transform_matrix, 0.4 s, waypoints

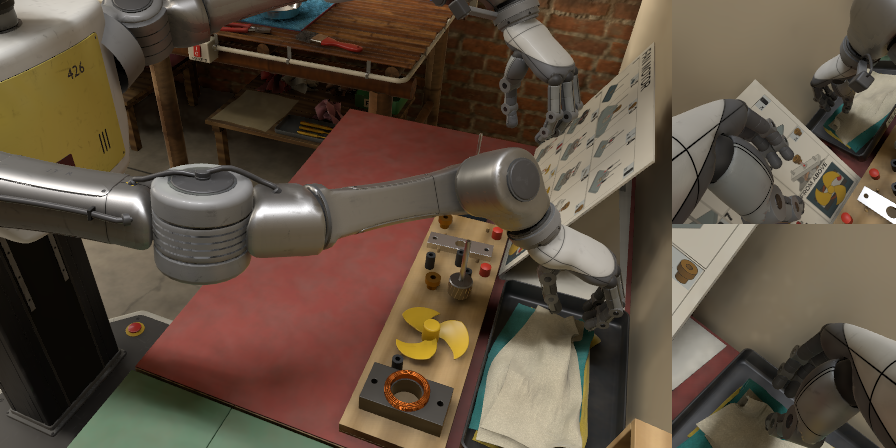R 867 91 83, 10 4 -99, 99 11 10, 26, tips 15 30 134, 25 72 136, 6 71 135, -11 72 131. L 747 286 232, 1 -7 -100, -91 42 -4, 39, tips 14 -23 134, 25 -79 136, 7 -79 135, -11 -80 132. Base. Camera 785 -551 677, -30 72 -63, 92 39 1
right matrix: -0.111 0.989 0.099 0.867 0.993 0.107 0.042 0.091 0.031 0.103 -0.994 0.083; gripper: 0.026; thumb: 0.015 0.030 0.134; index: 0.025 0.072 0.136; middle: 0.006 0.071 0.135; ring: -0.011 0.072 0.131
left matrix: -0.419 -0.908 0.013 0.747 -0.906 0.417 -0.066 0.286 0.055 -0.039 -0.998 0.232; gripper: 0.039; thumb: 0.014 -0.023 0.134; index: 0.025 -0.079 0.136; middle: 0.007 -0.079 0.135; ring: -0.011 -0.080 0.132
base: 0.000 0.000 0.000

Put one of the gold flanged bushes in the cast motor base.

right matrix: -0.120 0.989 0.089 0.861 0.992 0.117 0.039 0.089 0.028 0.093 -0.995 0.115; gripper: 0.027; thumb: 0.015 0.029 0.134; index: 0.025 0.072 0.135; middle: 0.006 0.072 0.135; ring: -0.011 0.073 0.131
